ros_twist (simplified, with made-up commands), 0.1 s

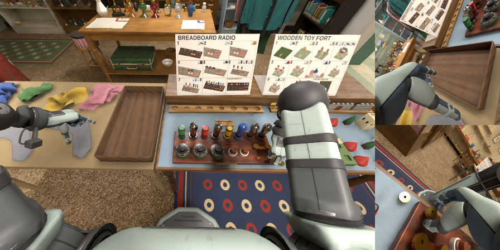R 392 -363 814, 0 0 -100, -98 18 0, 34, tips 13 16 104, 20 62 105, 5 62 105, -8 33 55. L 402 387 976, 0 0 -100, -86 50 0, 61, tips 12 11 103, 13 -89 104, 5 -36 62, -9 -34 55. Base. Camera 126 9 1397, 59 1 -80, 2 -100 1

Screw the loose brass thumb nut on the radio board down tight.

right_twist: {linear: {x: -0.002, y: -0.008, z: -0.002}, angular: {x: 0.00, y: 0.01, z: -0.07}}
right_gripper: {position: 0.023}
right_thumb: {thumb_x: 0.000, thumb_y: 0.036, thumb_z: 0.000}
right_index: {index_x: 0.000, index_y: -0.036, index_z: 0.000}
right_middle: {middle_x: 0.000, middle_y: -0.036, middle_z: 0.000}
right_ring: {ring_x: 0.000, ring_y: 0.000, ring_z: 0.000}
left_twist: {linear: {x: 0.000, y: 0.000, z: 0.000}, angular: {x: 0.00, y: 0.00, z: 0.00}}
left_gripper: {position: 0.061}
left_thumb: {thumb_x: 0.000, thumb_y: 0.000, thumb_z: 0.000}
left_index: {index_x: 0.000, index_y: 0.000, index_z: 0.000}
left_middle: {middle_x: 0.000, middle_y: 0.000, middle_z: 0.000}
left_ring: {ring_x: 0.000, ring_y: 0.000, ring_z: 0.000}
cmd_vel: {linear: {x: 0.000, y: 0.000}, angular: {z: 0.00}}
